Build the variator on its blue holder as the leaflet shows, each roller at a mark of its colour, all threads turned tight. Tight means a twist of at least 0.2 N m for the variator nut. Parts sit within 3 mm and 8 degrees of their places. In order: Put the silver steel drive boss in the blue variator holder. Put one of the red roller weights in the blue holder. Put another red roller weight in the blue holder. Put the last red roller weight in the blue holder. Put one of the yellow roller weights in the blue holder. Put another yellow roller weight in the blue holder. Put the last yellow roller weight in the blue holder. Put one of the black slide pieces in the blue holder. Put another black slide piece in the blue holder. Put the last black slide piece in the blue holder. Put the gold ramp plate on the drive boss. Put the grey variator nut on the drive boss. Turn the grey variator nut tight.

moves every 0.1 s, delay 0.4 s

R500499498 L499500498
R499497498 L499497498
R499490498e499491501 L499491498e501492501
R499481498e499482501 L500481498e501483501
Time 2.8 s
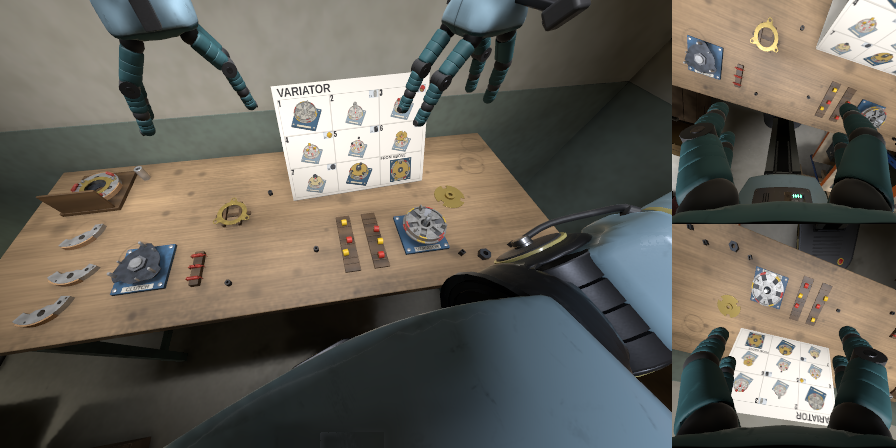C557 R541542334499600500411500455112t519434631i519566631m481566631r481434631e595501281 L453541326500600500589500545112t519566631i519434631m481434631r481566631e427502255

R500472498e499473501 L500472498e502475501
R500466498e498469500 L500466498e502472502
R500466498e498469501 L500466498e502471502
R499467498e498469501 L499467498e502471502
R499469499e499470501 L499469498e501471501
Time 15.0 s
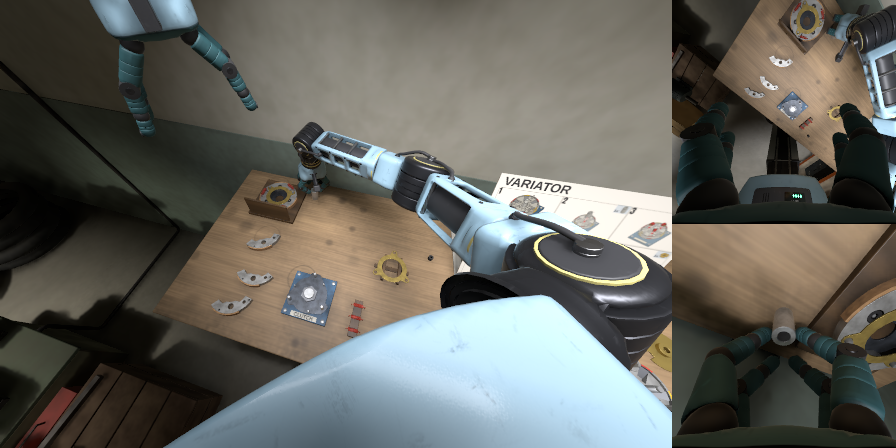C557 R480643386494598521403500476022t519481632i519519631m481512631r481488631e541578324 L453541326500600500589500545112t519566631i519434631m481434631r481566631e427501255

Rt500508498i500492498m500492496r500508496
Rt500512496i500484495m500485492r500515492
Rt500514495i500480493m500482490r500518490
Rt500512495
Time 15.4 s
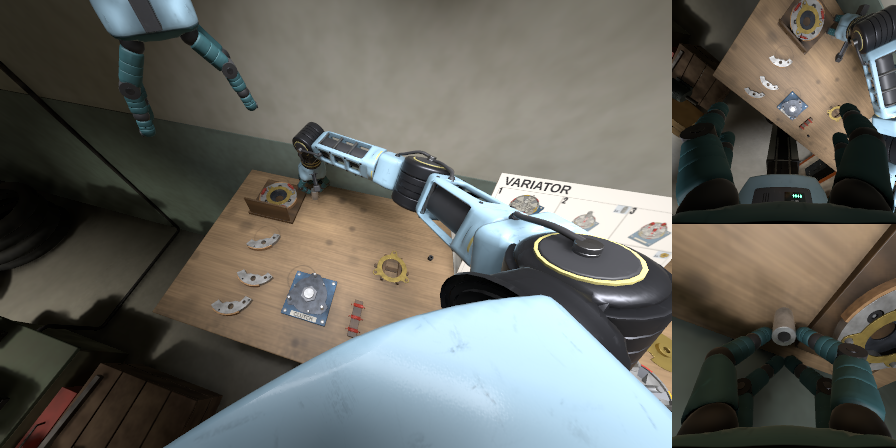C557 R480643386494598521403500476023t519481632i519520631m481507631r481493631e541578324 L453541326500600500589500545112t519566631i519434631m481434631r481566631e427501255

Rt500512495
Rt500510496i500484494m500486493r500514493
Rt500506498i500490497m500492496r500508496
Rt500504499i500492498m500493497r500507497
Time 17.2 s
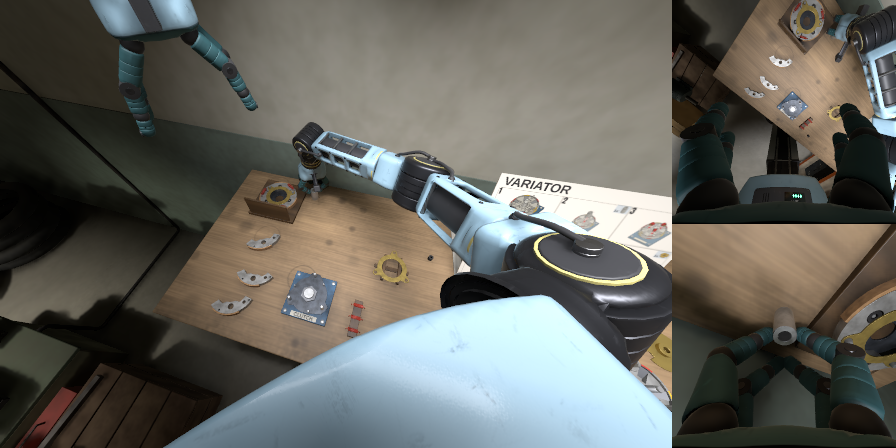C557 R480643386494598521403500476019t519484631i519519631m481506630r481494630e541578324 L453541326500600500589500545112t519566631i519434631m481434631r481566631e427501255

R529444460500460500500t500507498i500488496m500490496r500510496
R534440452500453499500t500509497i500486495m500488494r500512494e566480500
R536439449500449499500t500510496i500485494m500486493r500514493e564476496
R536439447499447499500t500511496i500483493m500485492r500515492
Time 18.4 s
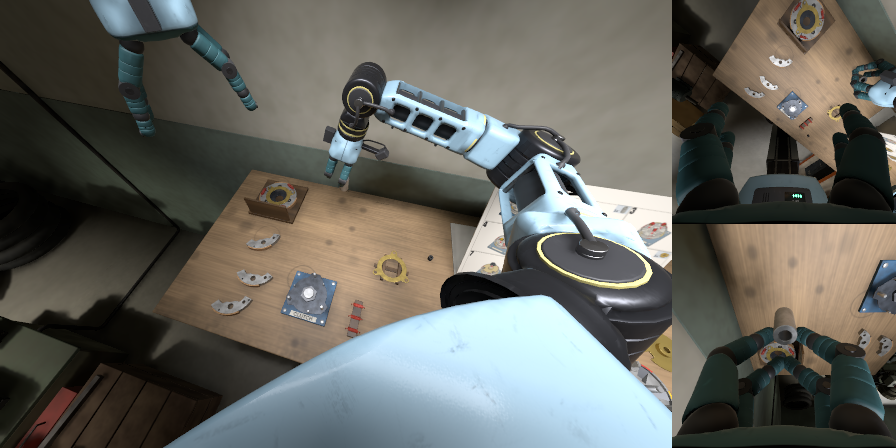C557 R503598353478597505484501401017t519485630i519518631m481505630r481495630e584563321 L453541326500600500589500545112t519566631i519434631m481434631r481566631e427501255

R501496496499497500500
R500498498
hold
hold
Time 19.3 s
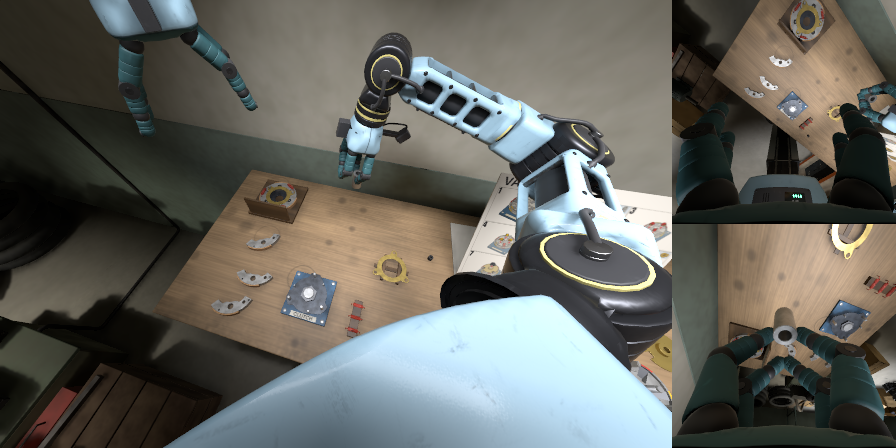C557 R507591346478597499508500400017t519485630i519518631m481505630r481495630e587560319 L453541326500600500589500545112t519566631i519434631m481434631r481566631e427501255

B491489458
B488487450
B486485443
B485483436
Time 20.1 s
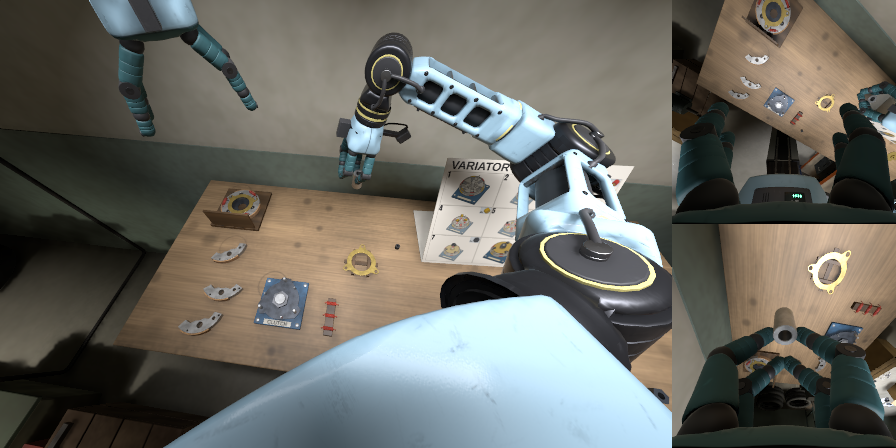C557 R508591346478597498508500400017t519485630i519518631m481505630r481495630e588560319 L453541326500600500589500545112t519566631i519434631m481434631r481566631e427501254

B480478416
B480478415
B480479416
B481479418
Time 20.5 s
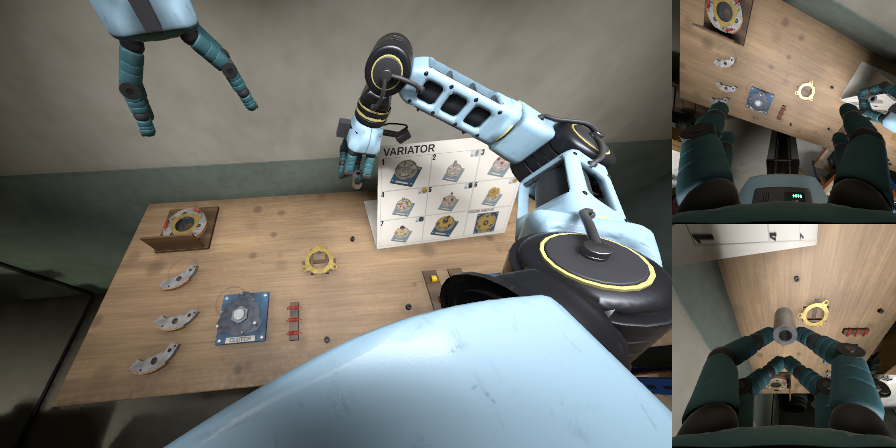C557 R507591346478597498508500400017t519485630i519518631m481505630r481495630e588560319 L453541326500600500589500545112t519566631i519434631m481434631r481566631e427501254

B481480421
B482480425
B484482429
B485483435
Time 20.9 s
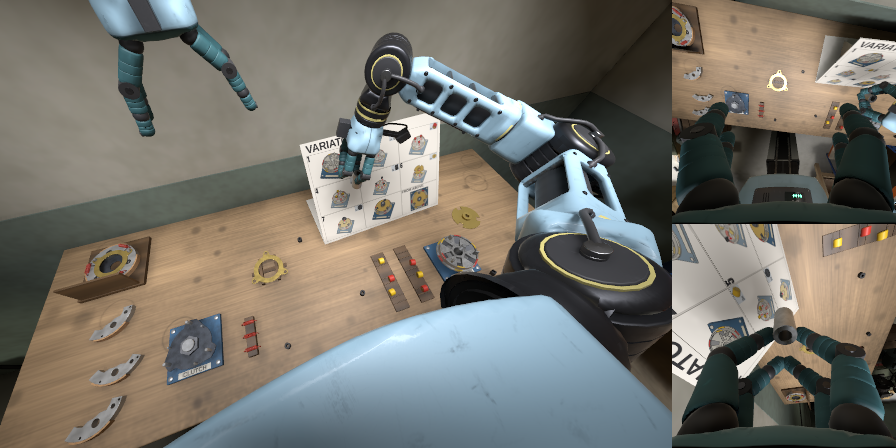C557 R507591346477597498508500400017t519485630i519518631m481505630r481495630e591560316 L453541326500600500589500545112t519566631i519434631m481434631r481566631e429501256

B487485442
B489487451
B491490459
B492492468
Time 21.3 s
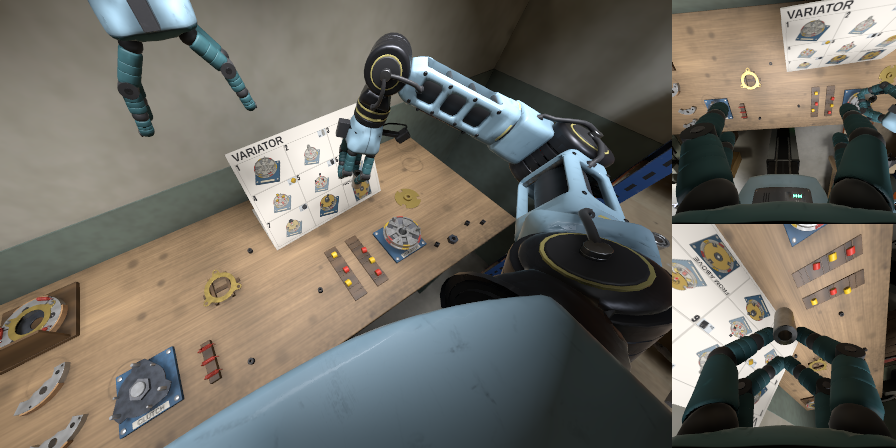C557 R507591346477597498508500400017t519485630i519518631m481505630r481495630e590560317 L452541326500600500589500545112t519566631i519434631m481434631r481566631e428501256

B495494477
B497496486
hold
hold
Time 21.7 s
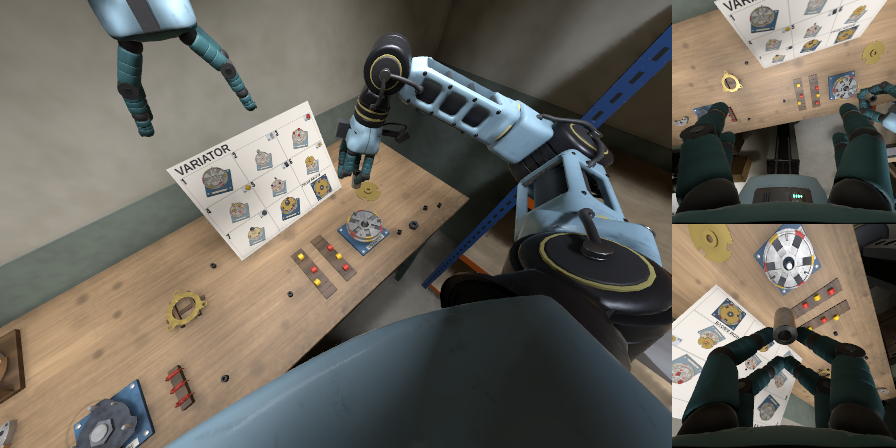C557 R507591346477597498508500400017t519485630i519518631m481505630r481495630e586560319 L452541326500600500589500545112t519566631i519434631m481434631r481566631e426501255

hold
hold
Ri500480491
hold
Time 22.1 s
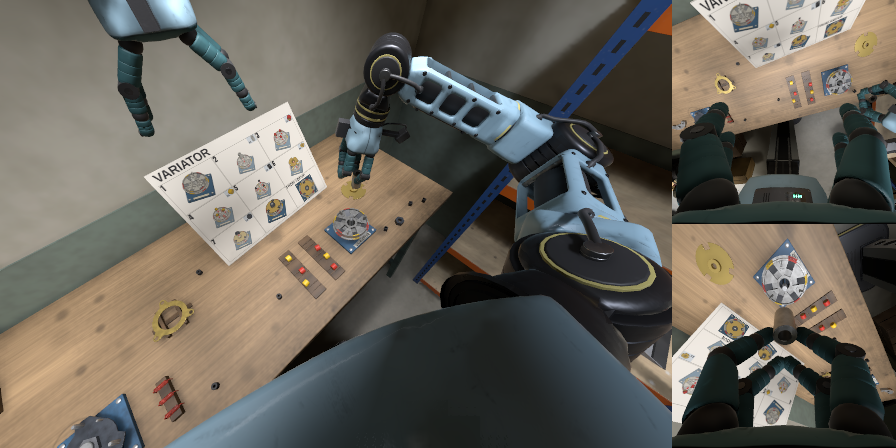C557 R507591346478597498508500400017t519485630i519518631m481505630r481495630e587560320 L452541326500600500589500545112t519566631i519434631m481434631r481566631e426502255

R500499498
hold
hold
R499513498
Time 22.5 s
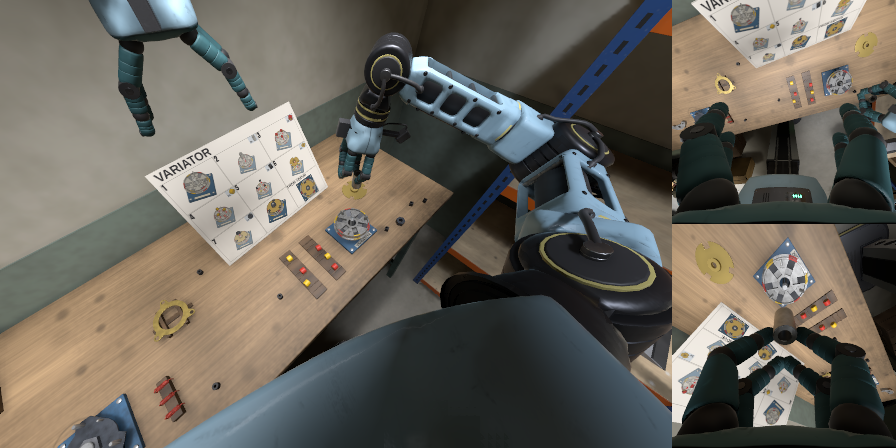C557 R507591346478597499508500400017t519485630i519518630m481505630r481495630e588560319 L453541326500600500589500545112t519566631i519434631m481434631r481566631e427501255

R499530498
R499551498
R498564497500499500500
R498565497
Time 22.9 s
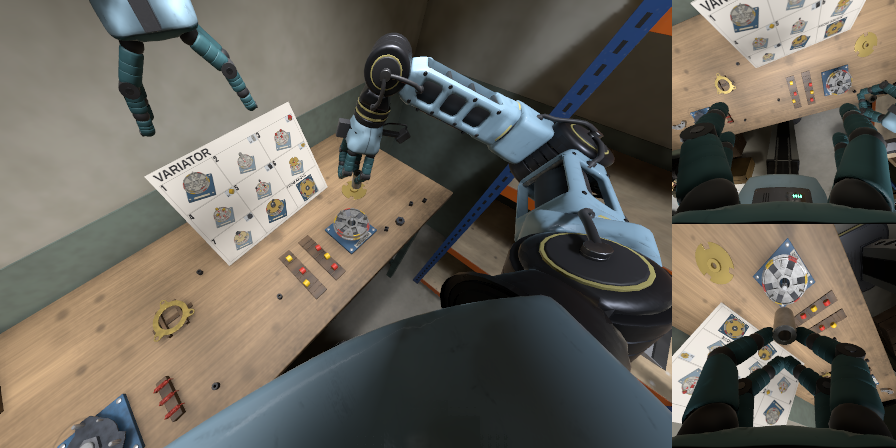C557 R507591346478597499508500400017t519484630i519517630m481505630r481495630e587560319 L453541326500600500589500545112t519566631i519434631m481434631r481566631e427501255

R499557497
R499541497
R500527497
R500514498
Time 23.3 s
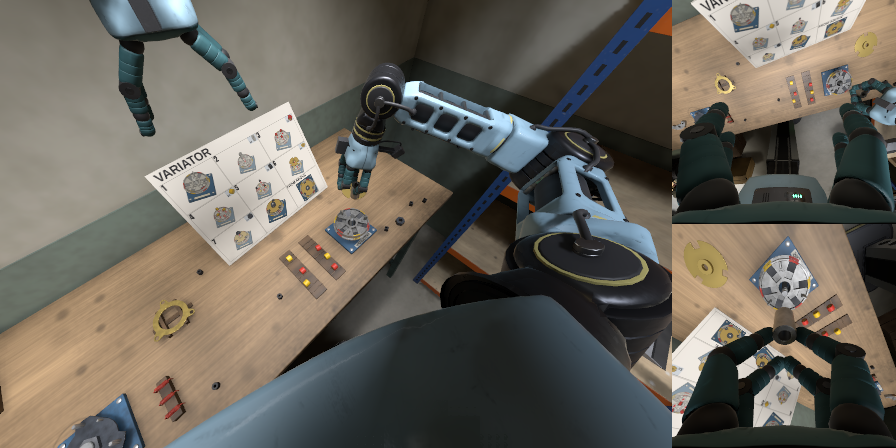C557 R507603346478597498508500400017t519484630i519517630m481505630r481495630e589563318 L453541326500600500589500545112t519566631i519434631m481434631r481566631e427501255

hold
hold
hold
hold
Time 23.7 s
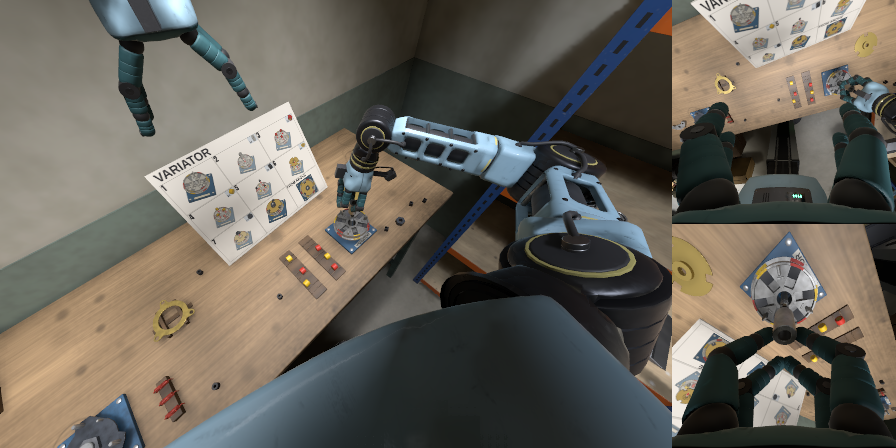C557 R507618346478597498509500400017t519484630i519517630m481505630r481495630e589567316 L453541326500600500589500545112t519566631i519434631m481434631r481566631e427501255

hold
hold
hold
hold
R499500499
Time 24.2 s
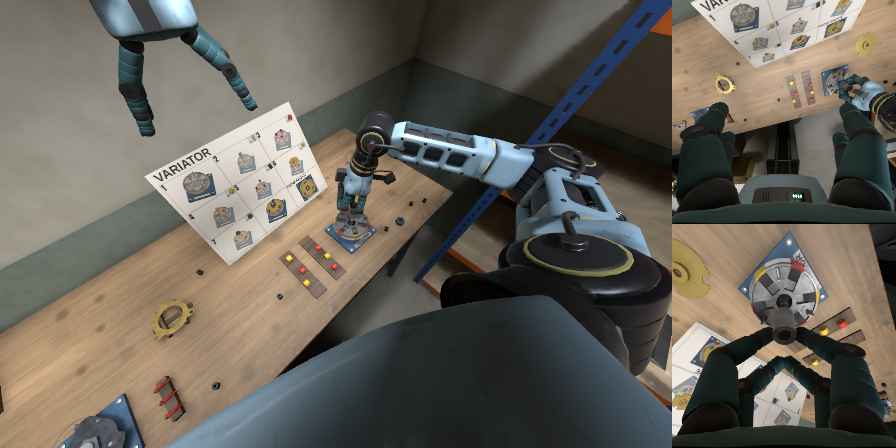C557 R507620346478597498508500400017t519484630i519517630m481505630r481495630e589567316 L453541326500600500589500545112t519566631i519434631m481434631r481566631e427502255

R498501499
R498503498
R499504498
R499505498
R500506499
R500507499
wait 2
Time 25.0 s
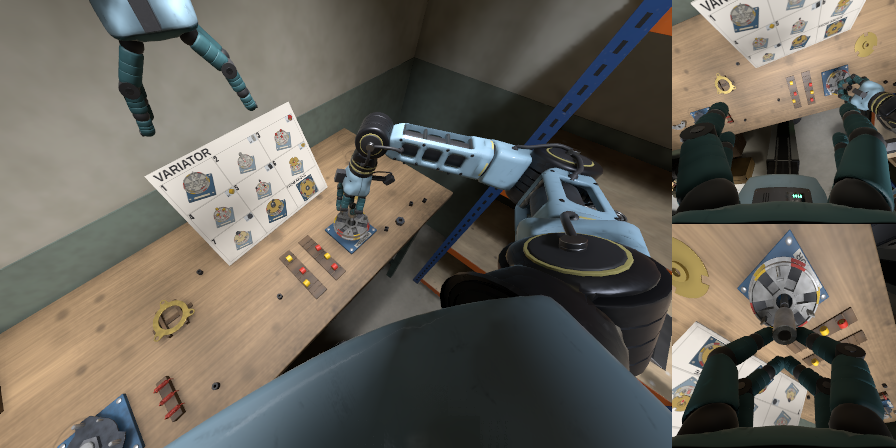C557 R506621346478597498509500400017t519484630i519517630m481505630r481495630e589568316 L453541326500600500589500545112t519566631i519434631m481434631r481566631e427502255

hold
hold
R499513498
R499526498
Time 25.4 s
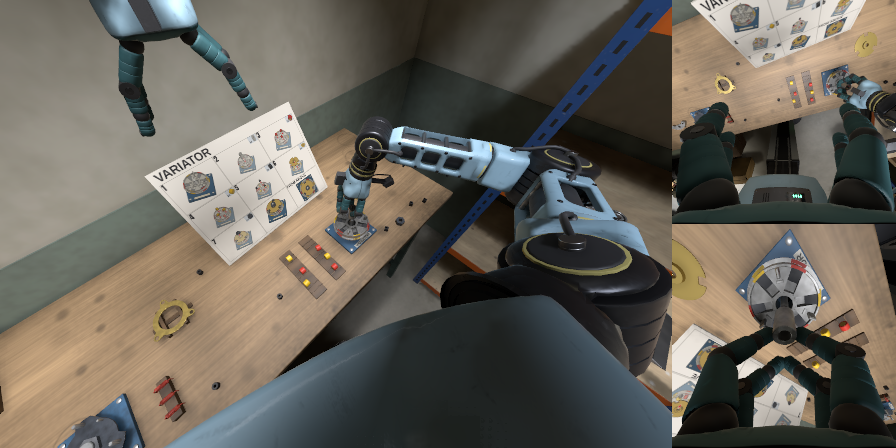C557 R506623346478597498508500400017t519484631i519517630m481505630r481495630e589568316 L453541326500600500589500545112t519566631i519434631m481434631r481566631e427502255

R500536498
R500537498t500508497i500485494m500487493r500513493
R500528498t500503499i500495498m500496498r500504498
R500518498t500499500i500501500m500501500r500499500
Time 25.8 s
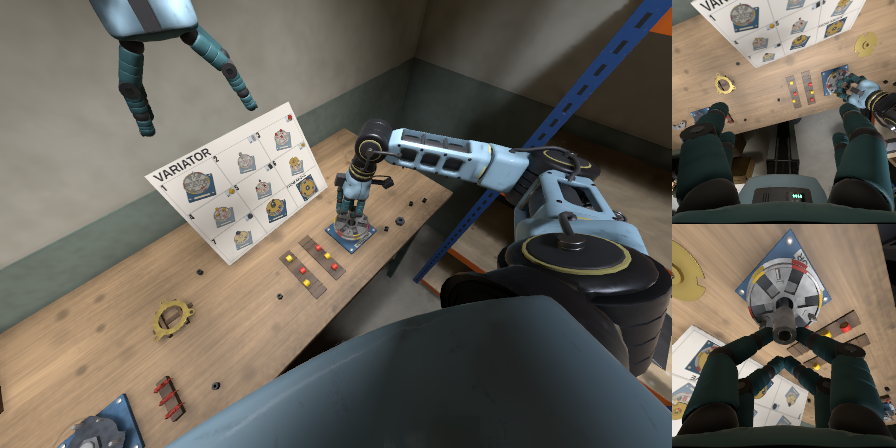C557 R506625346478597498509500400017t519484631i519517630m481505630r481495630e589569316 L453541326500600500589500545112t519566631i519434631m481434631r481566631e427502255

Rt500497500i500503500m500503500r500497500
Rt500495500i500505500m500505500r500495500
Rt500492500i500508500m500514500r500486500
Rt500494500i500505500
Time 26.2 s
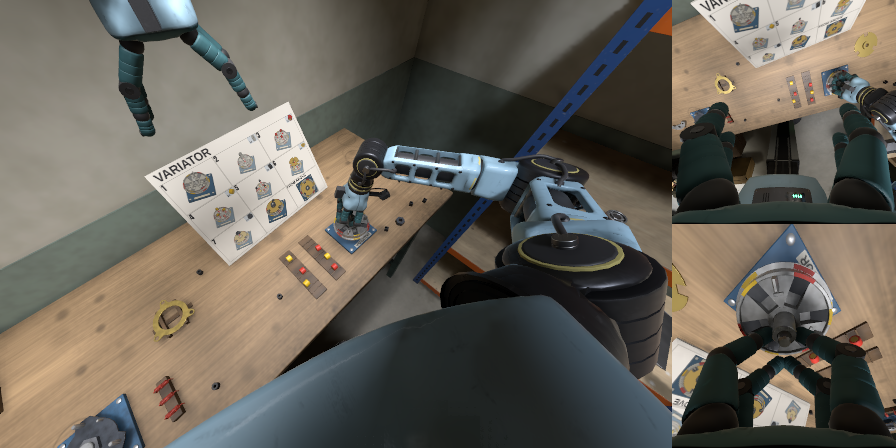C557 R506636346478597498508500400018t519483631i519518630m481506630r481494630e588572315 L453541326500600500589500545112t519566631i519434631m481434631r481566631e427502255

Rt500499501i500502501m500511501r500489501
Rt500502500
R499498499t500504500i500497501m500501500r500499500
R499490499t500503500i500496500m500499500r500501500
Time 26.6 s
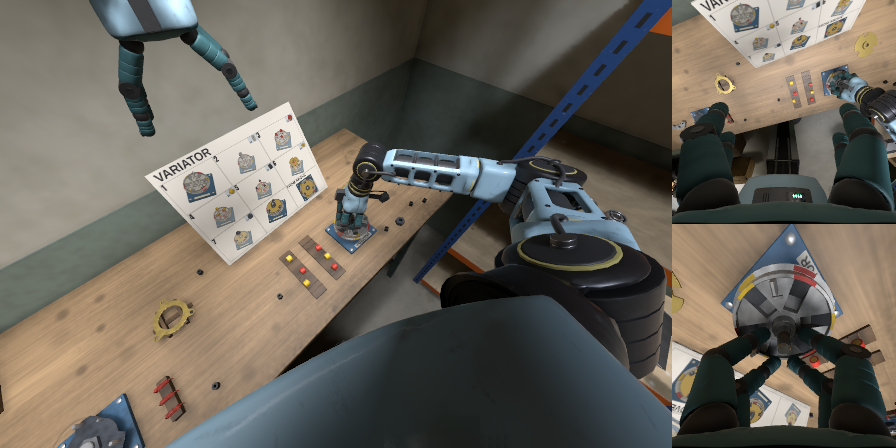C557 R506637346478597498509500400030t519477631i519523630m481514631r481486630e588573315 L453541326500600500589500545112t519566631i519434631m481434631r481566631e427502255

R498482498500501500500t500503499m500495499r500505499
R491477493500509502500t500506498i500491497m500489497r500511497
R482479487500520504500t500501500i500498500m500500501r500500501
R469486479501534508500t500499501m500503501r500497501
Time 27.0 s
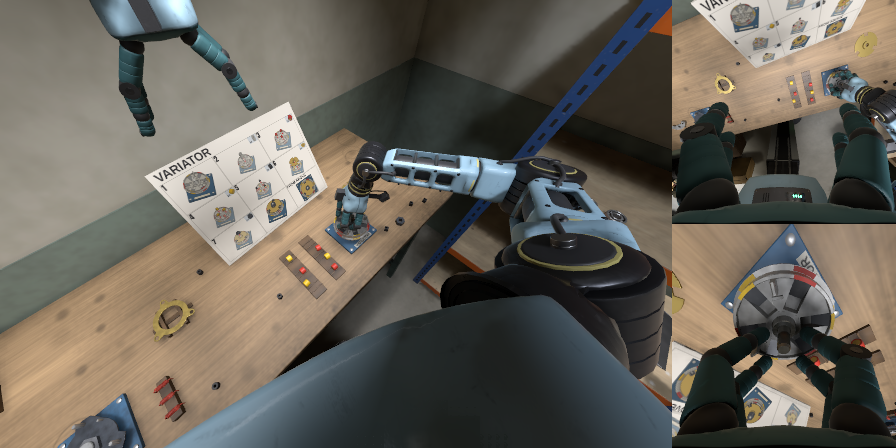C557 R506637346478597498508500400029t519478631i519524631m481521631r481479631e588573315 L453541326500600500589500545112t519566631i519434631m481434631r481566631e427502255

R459494473502545510500
R453501468504551511500
R452506467505552511500r500499500e470530503
R458511472505545510500i500501500
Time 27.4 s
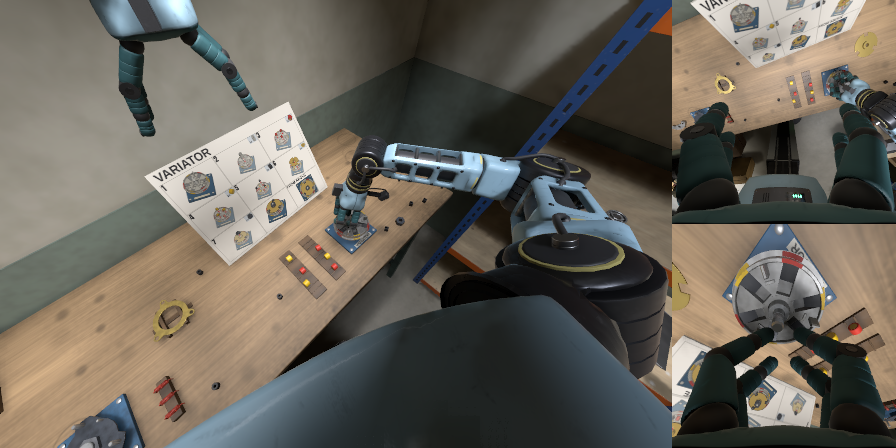C557 R503631344476597501497500400020t519482630i519518630m481516630r481484630e588572315 L453541326500600500589500545112t519566631i519434631m481434631r481566631e427502255

R467515478504535508500
R480516486503522506500
R490515492
hold
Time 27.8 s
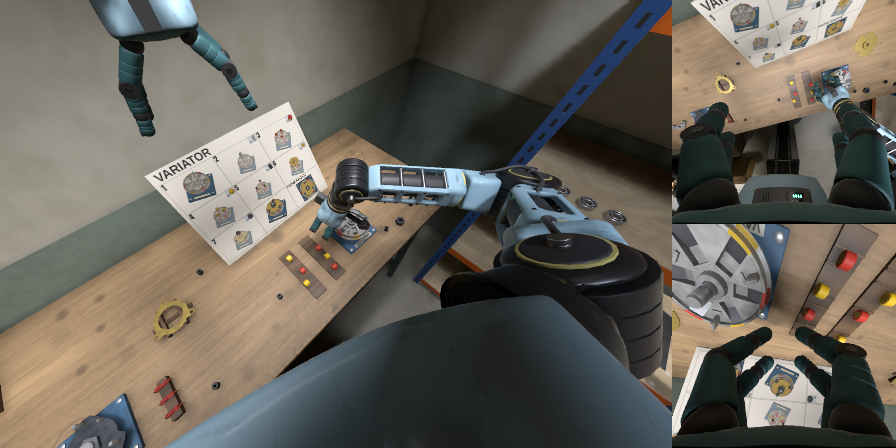C557 R488632335471593521444501417023t519480631i519519631m481520631r481480631e580580316 L453541326500600500589500545112t519566631i519434631m481434631r481566631e427502255

hold
hold
hold
hold
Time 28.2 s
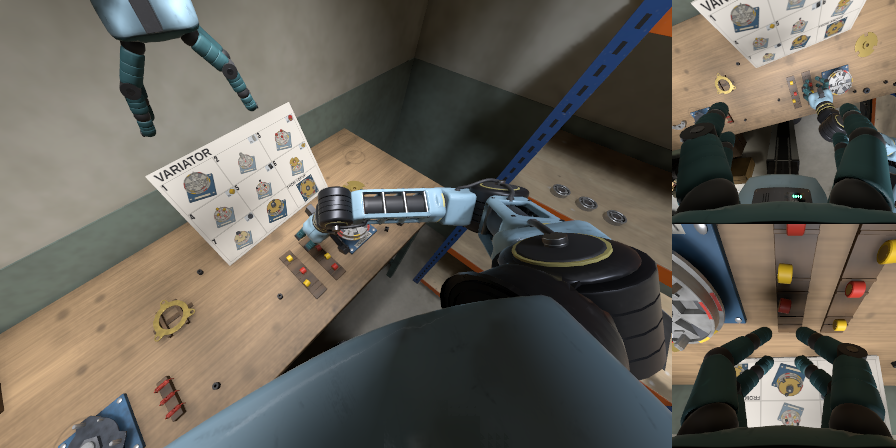C557 R483636332471591529429500429024t519480631i519520631m481520631r481480631e576585316 L453541326500600500589500545112t519566631i519434631m481434631r481566631e427502255

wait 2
R500504499500506500500
R501508499500512500500
R502512499500518500500
R503514499500520500500t500505500i500496500m500495500r500505500
R502516499501516500500
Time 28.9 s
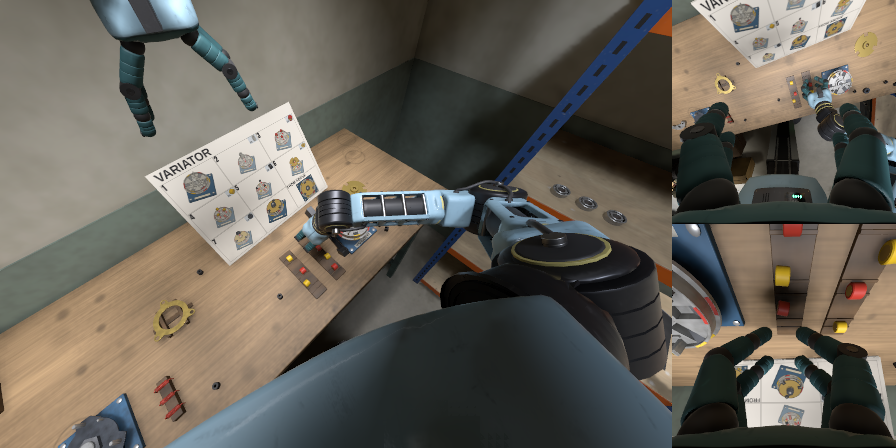C557 R483637332471591529429500430024t519480631i519520631m481520631r481480631e576586315 L453541326500600500589500545112t519566631i519434631m481434631r481566631e427502255

R501517499t500505500i500496500m500495500r500505500
R500514499t500505500i500496500m500494500r500505500
R500510499t500505500i500496500m500495500r500505500
Rt500505500i500496500m500495500r500505500
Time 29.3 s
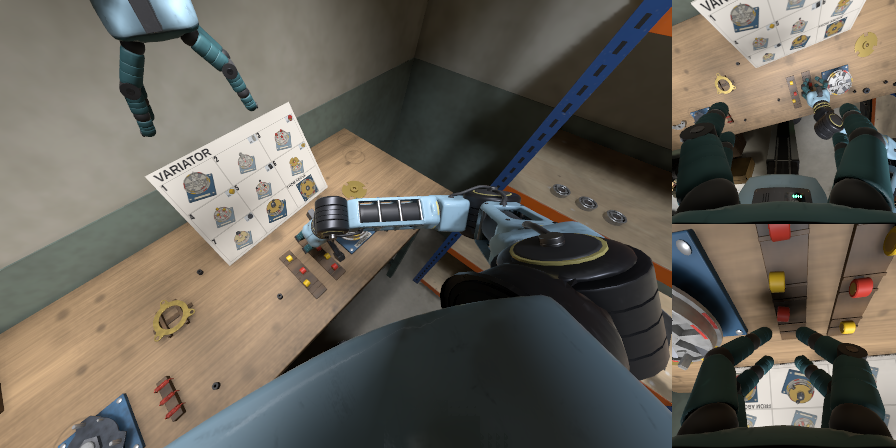C557 R484641332477591533418499443020t519482631i519519631m481518631r481482631e573590313 L453541326500600500589500545112t519566631i519434631m481434631r481566631e427502255

R500503498t500501500i500501500m500494500r500505500
Ri500501500m500495500r500505500
Rm500494500r500505500
Rt500502499i500498499m500499499r500501499
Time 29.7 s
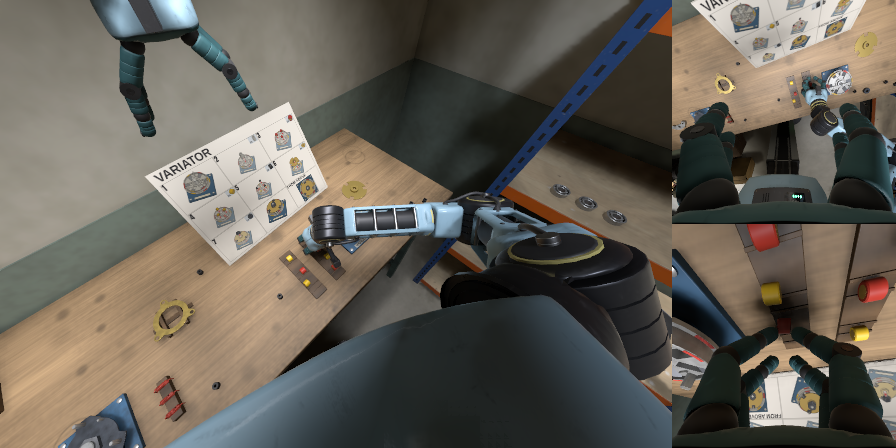C557 R484645332479591535415500448011t519488631i519515631m481513631r481487631e572591312 L453541326500600500589500545112t519566631i519434631m481434631r481566631e427502255

Rt500505498i500493498m500495497r500505497
Rt500508497i500488496m500491495r500509495
Rt500509496i500486495m500488494r500512494
R500499499
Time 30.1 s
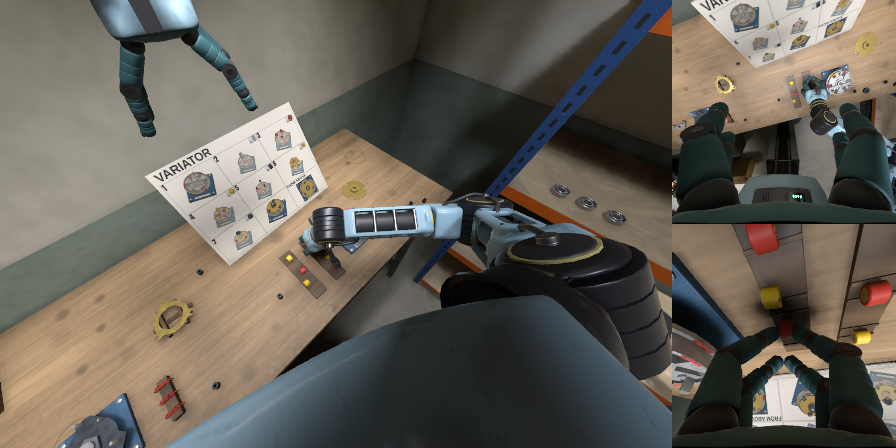C557 R484646332479591535415500448012t518488632i519516631m481507631r481492631e572592312 L453541326500600500589500545112t519566631i519434631m481434631r481566631e427502255

hold
R500498499
R500492499t500508497i500486495
R500483499
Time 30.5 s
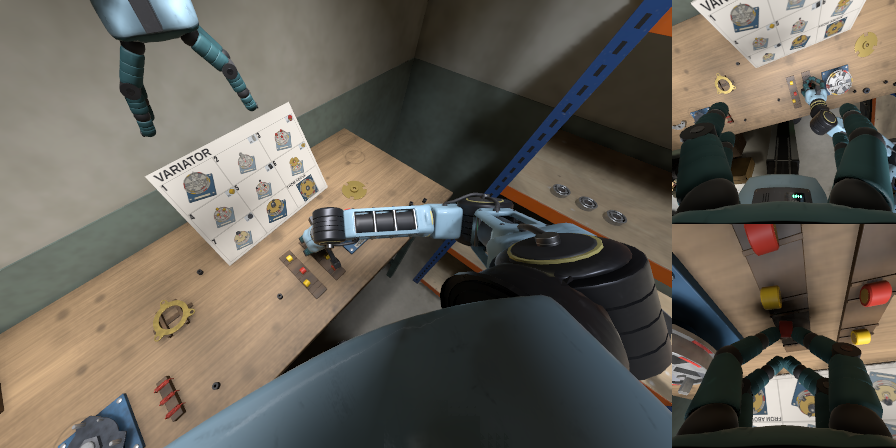C557 R484646332479591535415500448009t518490631i519515631m481506630r481494630e572592312 L453541326500600500589500545112t519566631i519434631m481434631r481566631e427502255

R503472502500501500500
R508462507500503499500e504485510
R516453515500506499500
R524449523500509500500
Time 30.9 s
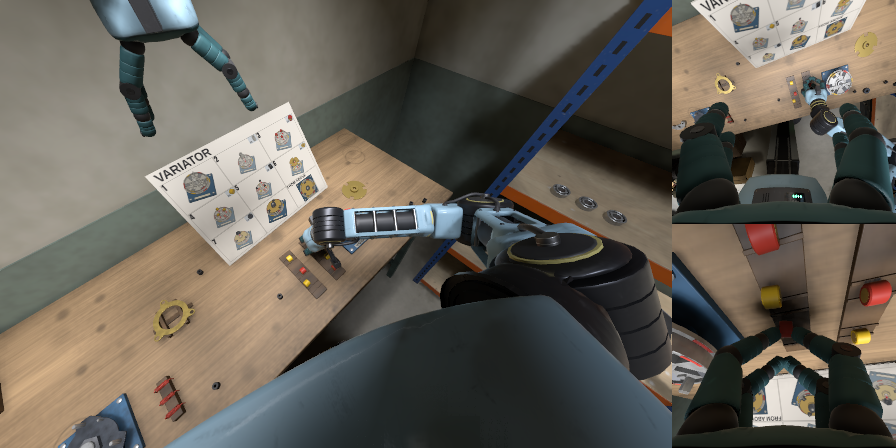C557 R484645332478591535415500448009t518490631i519515631m481505630r481494630e572592312 L453541326500600500589500545112t519566631i519434631m481434631r481566631e427502255

R534455533500512500500
R542467540500514500500
R548483544500516499500
R548496544500516499500
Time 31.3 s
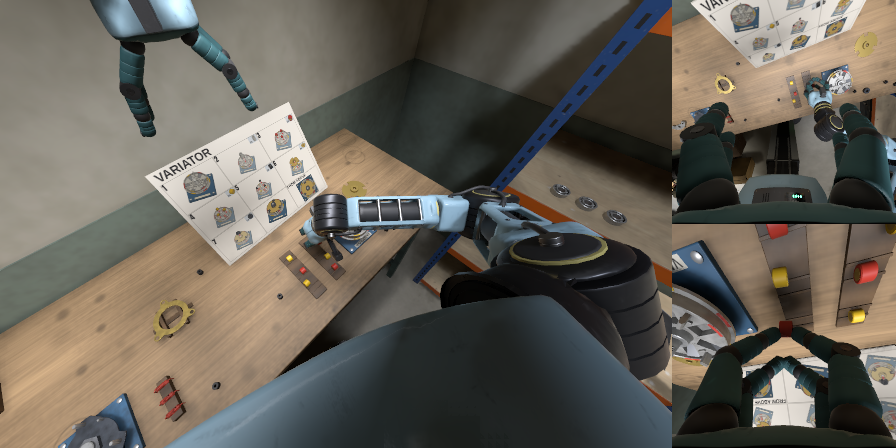C557 R487634335480591536413500451009t518490631i519515631m481505630r481494630e575586315 L453541326500600500589500545112t519566631i519434631m481434631r481566631e427502255

R541506537500514500500
R531513528501511500500
R519515517
R509514508
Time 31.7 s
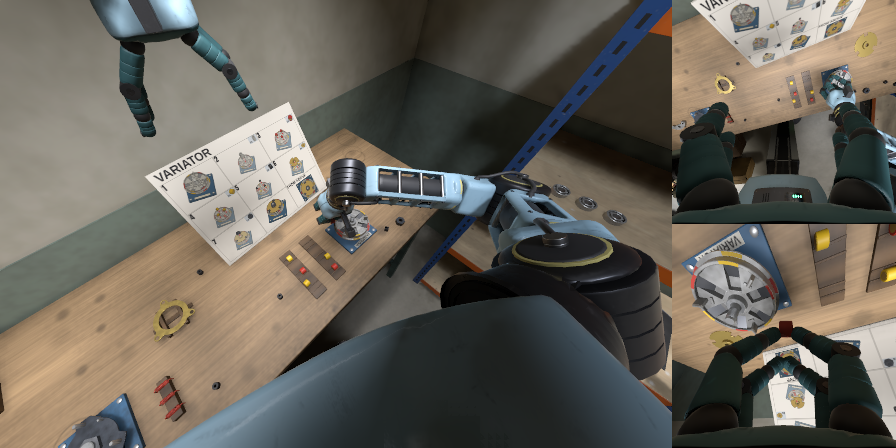C557 R498624345484591538407500462009t518490631i519515631m481505630r481494630e582580315 L453541326500600500589500545112t519566631i519434631m481434631r481566631e427502255

R503509502
R500505499
hold
hold
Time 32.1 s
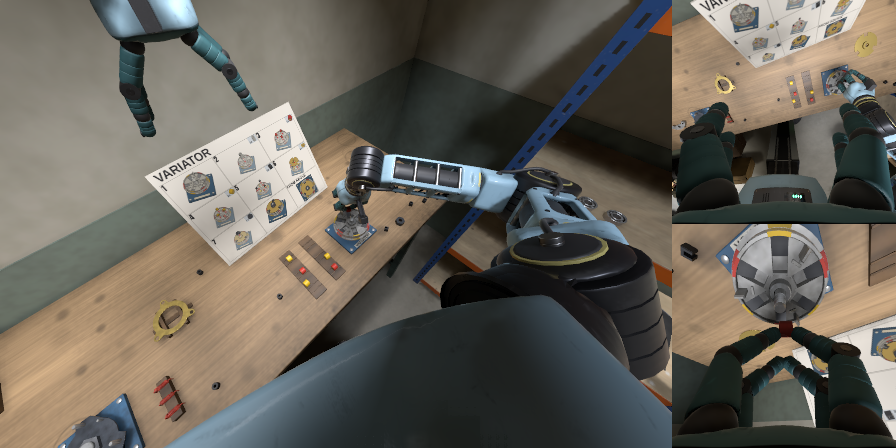C557 R509627355489591539403500474009t518490631i519515631m481505630r481494630e588577313 L453541326500600500589500545112t519566631i519434631m481434631r481566631e427502255

hold
hold
hold
hold
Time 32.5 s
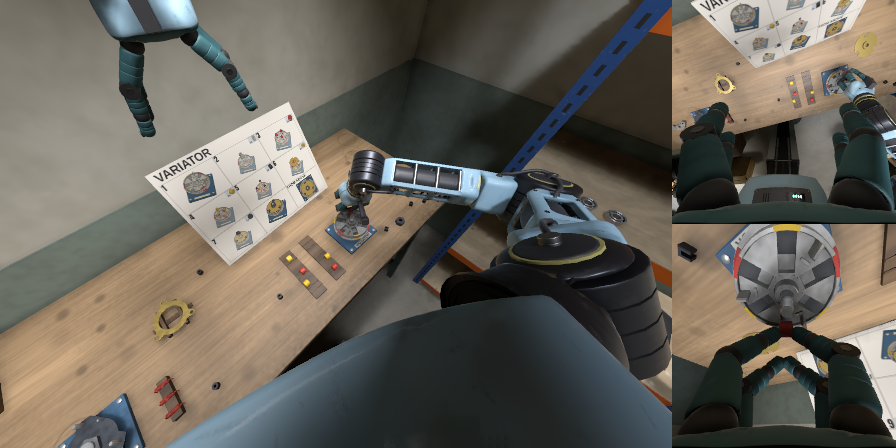C557 R510630356490591540403500475009t518490631i519515631m481505630r481494630e589577312 L453541326500600500589500545112t519566631i519434631m481434631r481566631e427502255

hold
R499501498
R499503498
R499507498
R499510498
R500512499
R500512499t500506498i500489496m500492497r500508497
R500509499t500502499i500496499m500497499r500503499
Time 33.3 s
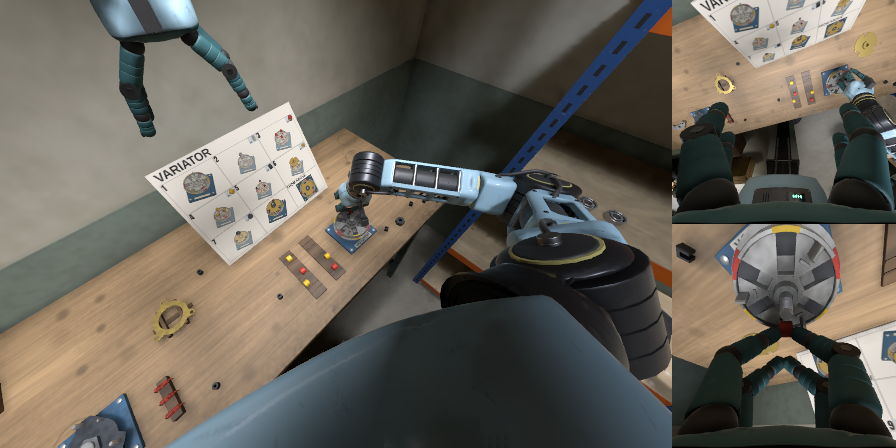C557 R509631356490591540403500475009t518490631i519515631m481505630r481494630e588578312 L453541326500600500589500545112t519566631i519434631m481434631r481566631e427502255

R499506498t500499500i500501500m500501500r500499500
R499503498t500497500i500503500m500503500r500497500
Rt500495500i500505500m500505500r500495500
Rt500494500i500507500m500509500r500491500
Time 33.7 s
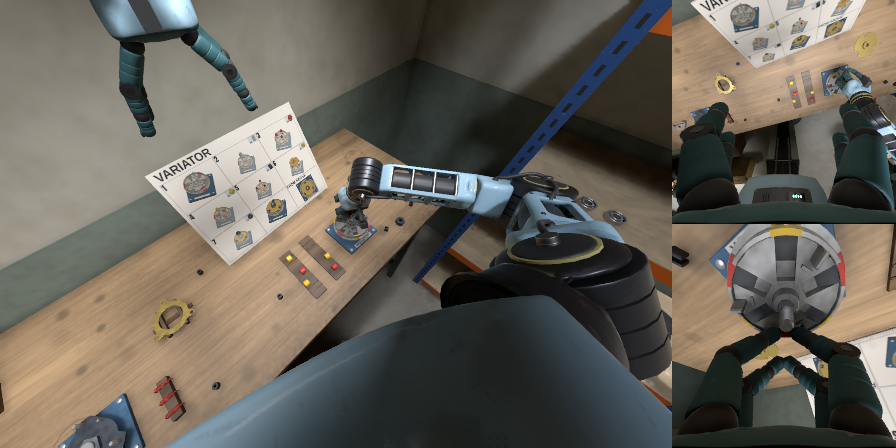C557 R509634356490591540403500475009t518489631i519515631m481506630r481494630e588579312 L453541326500600500589500545112t519566631i519434631m481434631r481566631e427502255

Ri500508500m500509500
Rt500498500i500508501r500494501
Ri500508501
Ri500508501
